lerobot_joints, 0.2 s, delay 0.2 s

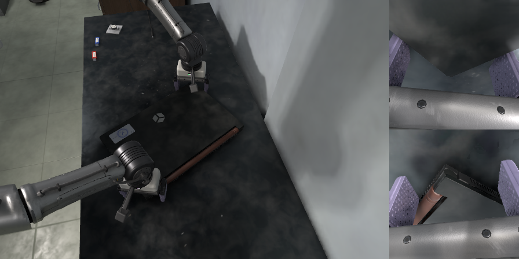R joints 75 10 -101 66 82 -72 -47, 584 -18 32, 0 0 -100, -96 -28 0, 94. L joints 73 54 -99 80 84 -66 -46, 549 410 26, 0 0 -100, -96 -28 0, 94. Torso joints 303. Base. Camera 823 -241 755, -22 53 -82, 93 38 0
{"right_j1.pos": 75.2, "right_j2.pos": 9.7, "right_j3.pos": -101.1, "right_j4.pos": 66.2, "right_j5.pos": 81.8, "right_j6.pos": -72.0, "right_j7.pos": -47.0, "right_grip.pos": 100, "left_j1.pos": 72.9, "left_j2.pos": 54.2, "left_j3.pos": -99.0, "left_j4.pos": 79.8, "left_j5.pos": 83.7, "left_j6.pos": -65.7, "left_j7.pos": -46.2, "left_grip.pos": 100, "t1.pos": 303.4, "forward.pos": 0.0, "left.pos": 0.0, "turn_left.pos": 0.0}

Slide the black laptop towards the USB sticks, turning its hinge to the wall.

{"right_j1.pos": 75.5, "right_j2.pos": 16.1, "right_j3.pos": -101.0, "right_j4.pos": 68.6, "right_j5.pos": 82.1, "right_j6.pos": -71.3, "right_j7.pos": -47.5, "right_grip.pos": 100, "left_j1.pos": 73.0, "left_j2.pos": 45.7, "left_j3.pos": -97.8, "left_j4.pos": 74.2, "left_j5.pos": 83.6, "left_j6.pos": -67.6, "left_j7.pos": -46.4, "left_grip.pos": 100, "t1.pos": 304.3, "forward.pos": -13.4, "left.pos": 19.7, "turn_left.pos": 3.0}
